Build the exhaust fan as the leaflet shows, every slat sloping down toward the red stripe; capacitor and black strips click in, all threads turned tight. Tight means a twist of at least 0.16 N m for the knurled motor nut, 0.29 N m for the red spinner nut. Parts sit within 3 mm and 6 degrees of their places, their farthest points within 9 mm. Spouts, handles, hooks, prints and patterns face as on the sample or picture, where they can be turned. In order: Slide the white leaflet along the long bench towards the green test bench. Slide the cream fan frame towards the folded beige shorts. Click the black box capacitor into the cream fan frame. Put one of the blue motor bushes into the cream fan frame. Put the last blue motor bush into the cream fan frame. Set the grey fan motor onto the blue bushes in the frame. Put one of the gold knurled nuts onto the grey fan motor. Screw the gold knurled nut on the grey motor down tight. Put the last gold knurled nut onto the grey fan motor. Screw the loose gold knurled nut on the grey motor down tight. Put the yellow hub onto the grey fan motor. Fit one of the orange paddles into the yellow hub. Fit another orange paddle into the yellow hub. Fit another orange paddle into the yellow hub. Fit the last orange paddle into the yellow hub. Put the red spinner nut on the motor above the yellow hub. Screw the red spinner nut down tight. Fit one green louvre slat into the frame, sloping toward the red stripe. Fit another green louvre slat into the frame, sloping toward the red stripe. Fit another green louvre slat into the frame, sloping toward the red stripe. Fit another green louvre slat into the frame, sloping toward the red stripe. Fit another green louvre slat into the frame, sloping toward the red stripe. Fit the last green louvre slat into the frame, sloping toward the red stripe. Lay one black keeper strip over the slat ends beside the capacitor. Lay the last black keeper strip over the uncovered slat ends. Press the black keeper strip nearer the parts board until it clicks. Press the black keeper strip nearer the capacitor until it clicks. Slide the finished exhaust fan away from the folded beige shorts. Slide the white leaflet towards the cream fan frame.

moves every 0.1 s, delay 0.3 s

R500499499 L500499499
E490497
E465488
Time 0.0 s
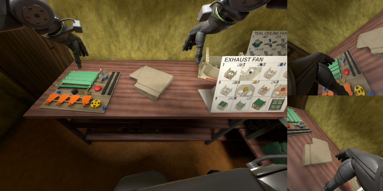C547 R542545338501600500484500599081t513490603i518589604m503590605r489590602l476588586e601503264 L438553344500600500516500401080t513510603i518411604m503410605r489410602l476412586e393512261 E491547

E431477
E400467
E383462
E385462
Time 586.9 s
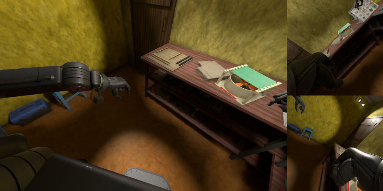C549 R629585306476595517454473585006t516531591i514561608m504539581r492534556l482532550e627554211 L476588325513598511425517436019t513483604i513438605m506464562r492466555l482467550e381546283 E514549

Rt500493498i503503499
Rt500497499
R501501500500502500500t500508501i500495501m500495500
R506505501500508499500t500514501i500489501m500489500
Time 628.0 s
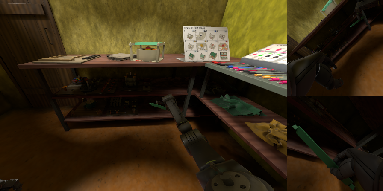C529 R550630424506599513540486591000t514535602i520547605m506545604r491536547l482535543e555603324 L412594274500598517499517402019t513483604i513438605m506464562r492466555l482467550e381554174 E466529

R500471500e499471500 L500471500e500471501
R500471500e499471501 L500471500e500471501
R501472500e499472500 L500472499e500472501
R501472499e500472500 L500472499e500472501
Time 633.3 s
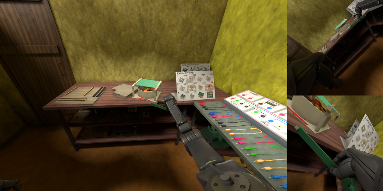C529 R550631423506599513540486591000t515535603i520547605m506545604r491536547l482535543e555604323 L412594274500598517499517402019t513483604i513438605m506464562r492466555l482467550e381555174 E466529

R500471499e499472501 L500472499e500472501
R500472499e499473501 L500472499e500473501
R500473499t500513494m498493497e499473500 L500474499e500474501
R500474499e499473500 L500475499e500474501
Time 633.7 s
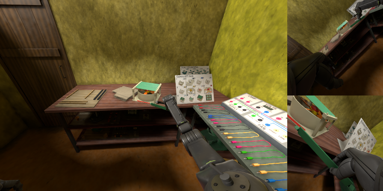C529 R550631423506599513540486591000t515535603i520547605m506545604r491536547l482535543e555603323 L412595274500598517499517402019t513483604i513438605m506464562r492466555l482467550e381554174 E466529

R500476499e499473500 L500477498e500474501
R500480498e499476500 L501480498e500475501
R500484498e499481500 L501484499e500481501
R500489499e498488500 L501489499e499488501
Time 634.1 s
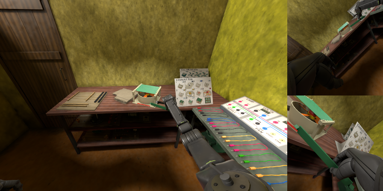C529 R550631424506599513540486591000t515536602i520548605m505545604r491536547l482535543e555604323 L412595274500598517499517402019t513483604i513438605m506464562r492466555l482467550e381555174 E466529

hold
L500497499
R501498499
hold
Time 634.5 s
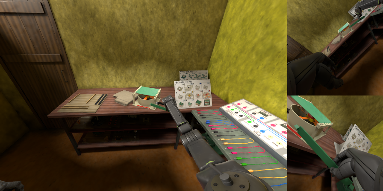C529 R550632423506599513540486591000t515536602i520548605m505545604r491536547l482535543e555604323 L412596274500598517499517402019t513483604i513438605m506464562r492466555l482467550e381555174 E466529

hold
E505502
E525510
E556523
E591538
Rt500511495m500493496 E617549
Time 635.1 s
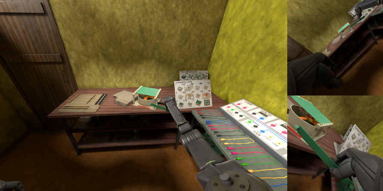C529 R550632423506599513540486591000t515536602i520548605m505545604r491536547l482535543e555604323 L412596274500598517499517402019t513483604i513438605m506464562r492466555l482467550e381554174 E466529

E630554
E626552
E607544
E573530
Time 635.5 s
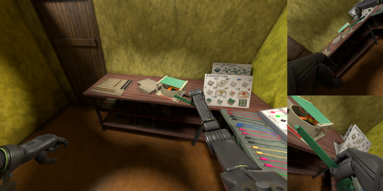C536 R608629399509599510566486574000t514536602i520547605m505545604r491536547l482535543e582601301 L431593298506598516468517407019t513483604i513438605m506464562r492466555l482467550e370551213 E484536

hold
hold
hold
hold
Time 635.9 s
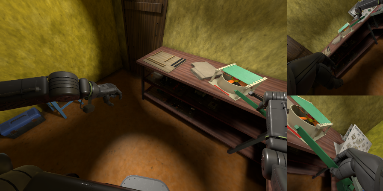C546 R671625336513599505591486539000t514535602i520547605m505545604r491536547l482535543e606597260 L468589322512598512431517429019t513483604i513438605m506464562r492466555l482467550e376547271 E509547

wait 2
R498499499
R492498502500499500500
R483496505501497501500 L500500500t500503500i500497500
R468494510502494502500 L505501503503500498500t500505500i500495500
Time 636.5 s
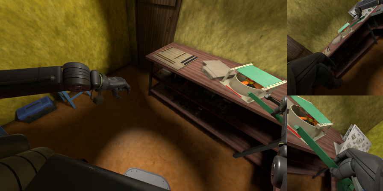C549 R680624321513599504594486530000t514535602i520547605m505545604r491536547l482535543e608596250 L476588325513598511425517436019t513483604i513438605m506464562r492466555l482467550e381547282 E514549

R454492514502491502500 L510502507506499496500
R440490519503488503500 L517503512510498494500
R431488522503487504500 L522504515513498492500
R426487525503486504500e493510496 L525505516515498490500
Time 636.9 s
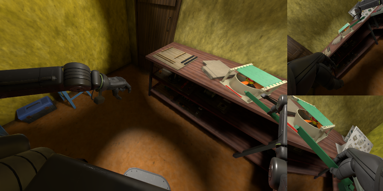C549 R673624323512599506593487534000t514535602i520547605m505545604r491536547l482535543e607598249 L477589326514598513426519436024t512486604i513435605m506464562r492466555l482467550e381546283 E514549

R424485526503485504500e513490490 L526506517515498490500
R423486526502485505500e527473488 L527505517516498490500
R423488524502485506500e529466494 L528505517516498490500
R423491523501485507500e522467503 L528505517516499489500
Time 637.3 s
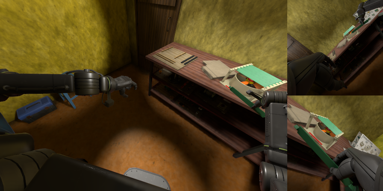C549 R652620331508599510588488546000t514535602i520547605m505545604r491536547l482535543e603604247 L484590331522594526429534438026t512488604i513433605m506464562r492466555l482467550e384546288 E514549

R423490523502485506500e513472512 L528506518516499489500
R423489524502485506500e506476520 L528506518516498489500
R423488525502485506500e500480525 L528506518516498490500
R424487525501485506500e495483530 L528506518516498490500
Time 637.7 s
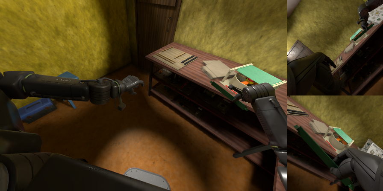C549 R627616340502599513579491560000t514536602i520547605m505545604r491536547l482535543e611595245 L494592338531585542435551444026t512488604i513433605m506464562r492466555l482467550e390549297 E514549

R423487525501485506500e491482534 L528505518516498490500
R423486526501485506500e490477536 L527506518516498490500
R422486526501485506500e489470538 L527506518516498490500
R423486526501485506500e487464540 L527507518516498490500
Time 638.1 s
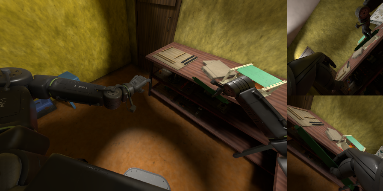C549 R605613347495599515570493571000t514536602i520547605m505545604r491536547l482535543e612589252 L502593344538575555441565452026t512488604i513433605m506464562r492466555l482467550e398556305 E514549

R424487525501485505500e483461541 L528506518516498490500
R428487524501486505500e478468539 L528506518516498491500
R432488523500487505500e472478537 L528506518516498491500
R441489520500488504500e471489531 L528507518516498491500
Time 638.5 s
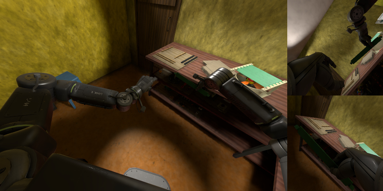C549 R577609357485598514556497583000t514536602i520547605m505545604r491536547l482535543e608580264 L512595351544557569452580465027t512488604i513433605m506464562r492466555l482467550e408565311 E514549

R450491517500490504500e472494526 L528507518516498491500
R462492512500493503500 L528507518516498491500
R473494508501495502500 L527506516515498492500
R485496503 L523505514513498493500
